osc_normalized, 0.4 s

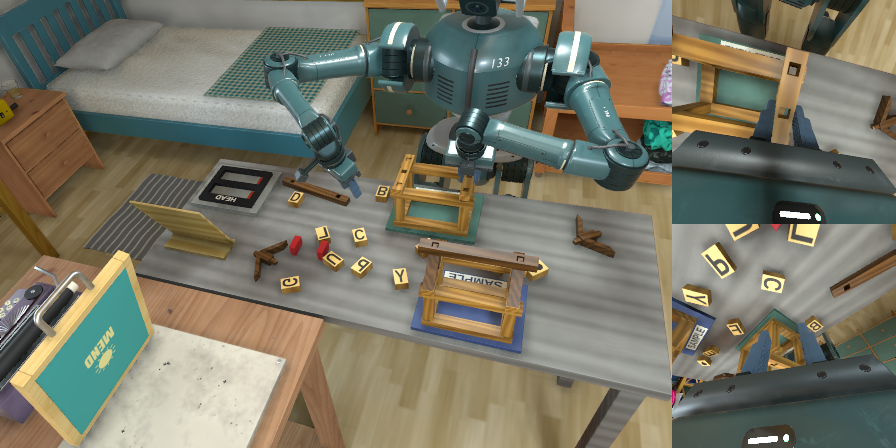R 408 -231 184, -27 16 -95, -52 -86 0, 39. L 270 36 164, -31 -3 -95, -6 100 -1, 24. Base. Camera 1253 183 1001, -62 -35 -70, -38 92 -12

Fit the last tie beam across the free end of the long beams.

[0.000, 0.000, 0.000, 0.000, 0.000, 0.000, 0.29, -0.004, 0.006, -0.120, 0.017, -0.010, 0.000, 1.00, 0.000, 0.000, 0.000]
